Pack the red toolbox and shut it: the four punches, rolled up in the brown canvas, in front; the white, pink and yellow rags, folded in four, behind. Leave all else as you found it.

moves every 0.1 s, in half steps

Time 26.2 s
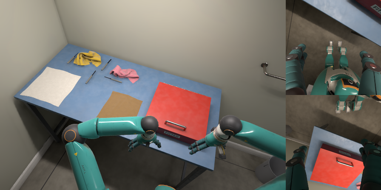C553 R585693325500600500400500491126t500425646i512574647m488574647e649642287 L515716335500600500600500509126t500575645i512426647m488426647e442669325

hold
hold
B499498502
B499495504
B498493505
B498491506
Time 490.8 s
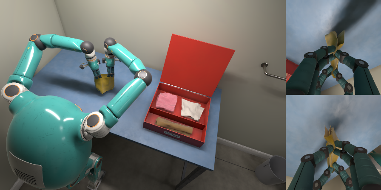C553 R457720461490599493535497406000t500492645i512509645m488506647e509669408 L439719455512599501465504594000t500512645i512498645m488500646e358668467

R501474503504514502500 L501476512504516502500
R501474503502518501500 L500474513504518502500
R500468504504520500500 L498470517504520500500
R500470504504522500500 L496468520506524501500
R500470504504526500500 L497468523505526503500
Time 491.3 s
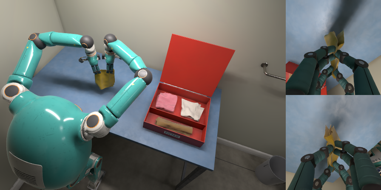C553 R457712462489599498518500402000t500492645i512509645m488506647e510665406 L438712459511599503483499598000t500512645i512498645m488500646e359666466

R501468507504526500500 L498470524506526501500
R501472507506526501500 L500474525504526500500
R500474509506528501500 L499474527504526500500
R500478509504526500500 L502478526506526501500
R500480509504526500500 L502480526507526499500
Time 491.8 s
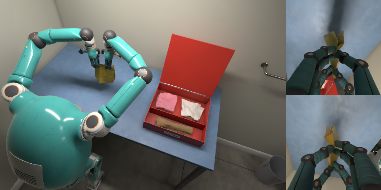C553 R457704464489599506493505400000t500492645i512509645m488506647e509661404 L438705466511599504507495600000t500512645i512498645m488500646e359664466

R499482511505526498500 L502482526505526498500
R499486511505524498500 L502484526505524498500
R499490511504522500500 L503488524504520500500
R500490509504518500500 L504490522504518500500
R501492507503516499500 L503492520503516499500
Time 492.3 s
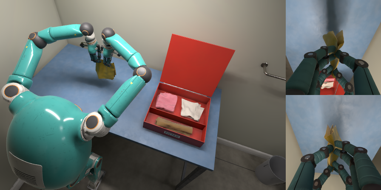C553 R457701467491599512472509405000t500492645i512509645m488506647e508658403 L439701473513599506528491596000t500512645i512498645m488500646e360664465

R499496506503512499500 L501496514503514499500
hold
R500500500501502498500 L502500501
hold
hold
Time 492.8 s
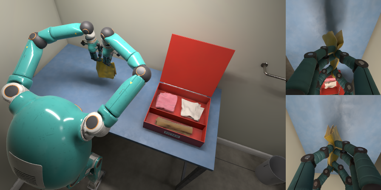C553 R457700468493599514466511407000t500492645i512509645m488506647e507658403 L439700474514599506534489593000t500512645i512498645m488500646e360664465

hold
hold
hold
hold
B500499500
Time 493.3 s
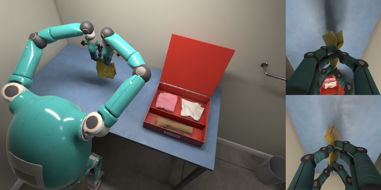C553 R457700468493599514466511406000t500492645i512509645m488506647e507658403 L439700474514599506534489593000t500512645i512498645m488500646e360664465

B500496500
B500492500
B500489500
L503500499 B500487500
B500484500
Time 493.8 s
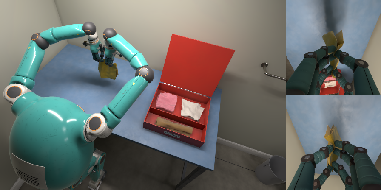C553 R461700466493599514466511406000t500492645i512509645m488506647e511658402 L444700473514599506534489594000t500512645i512498645m488500646e364664464

B500482500
B500479500
B500476500
B500474500
B500472500
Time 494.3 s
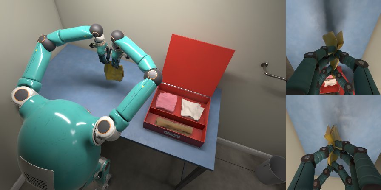C553 R472700462493599514466511406000t500492645i512509645m488506647e523658398 L455700469514599506534489594000t500512645i512498645m488500646e375664460

B501470500
B501468500
R502500501 B500466500
B500465500
B500464500
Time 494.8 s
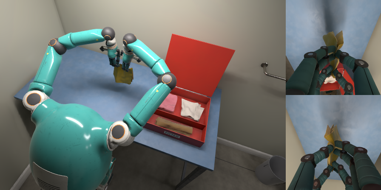C553 R489700457493599514466511406000t500492645i512509645m488506647e539658392 L471700463514599506534489594000t500512645i512498645m488500646e392664454

B500463499
B500462499
B500461500
B500460500
B501460500
